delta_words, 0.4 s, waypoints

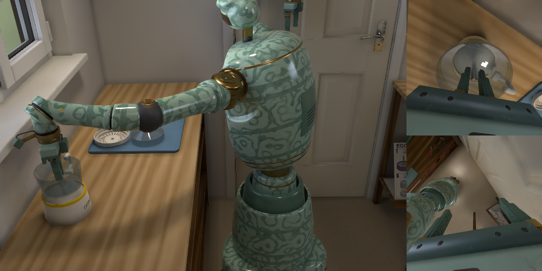R 385 546 1954, 0 100 0, 47 0 88, 110. L -466 705 1050, 1 100 0, -19 0 98, 19. Base. Camera 1651, -2 49 87, 100 5 0

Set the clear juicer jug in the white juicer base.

R right 0 L down 30 away 1 tipaway 0 close 3 B500500500
